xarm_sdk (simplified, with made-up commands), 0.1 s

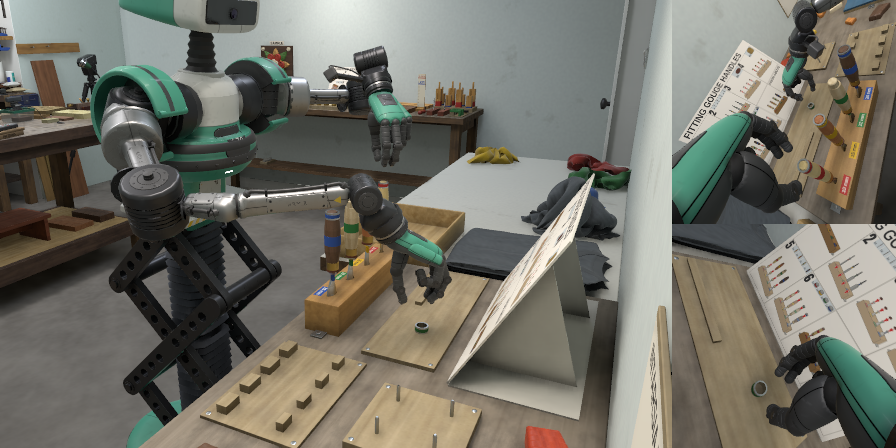R 608 -156 85, -1 0 -100, 77 64 -1, 34, tips 15 22 125, 24 71 126, 6 71 126, -10 41 66, -21 39 59. L 443 78 271, 0 -1 -100, -74 67 -1, 36, tips 15 -21 124, 24 -72 125, 6 -72 125, -9 -40 66, -21 -39 59. Base. Camera 901 -1038 524, -43 84 -32, 89 45 0
right.set_servo_cartesian([608.4, -156.0, 84.5, -179.6, -0.2, 130.1])
right.set_gripper_position(301)
right.move_thumb(14.5, 22.0, 124.6)
right.move_index(23.8, 71.1, 125.9)
right.move_middle(5.9, 71.1, 125.6)
right.move_ring(-9.5, 40.5, 65.6)
right.move_little(-20.9, 38.7, 59.3)
left.set_servo_cartesian([442.5, 77.6, 270.6, -179.5, -0.4, -132.0])
left.set_gripper_position(315)
left.move_thumb(15.2, -21.4, 124.4)
left.move_index(23.6, -71.9, 125.4)
left.move_middle(6.3, -72.2, 125.4)
left.move_ring(-9.5, -40.3, 65.7)
left.move_little(-21.0, -39.4, 59.2)
base.move(0.0, 0.0, 0.0)

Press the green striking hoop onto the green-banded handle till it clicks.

right.set_servo_cartesian([618.2, -143.0, 57.1, -180.0, 0.2, 130.2])
right.set_gripper_position(300)
right.move_thumb(14.7, 22.0, 124.6)
right.move_ring(-9.5, 40.7, 65.7)
right.move_little(-20.6, 38.7, 59.3)
left.set_servo_cartesian([440.1, 140.8, 269.2, -180.0, -0.4, -130.0])
left.set_gripper_position(318)
left.move_thumb(14.5, -21.3, 124.4)
left.move_little(-20.8, -39.5, 59.3)
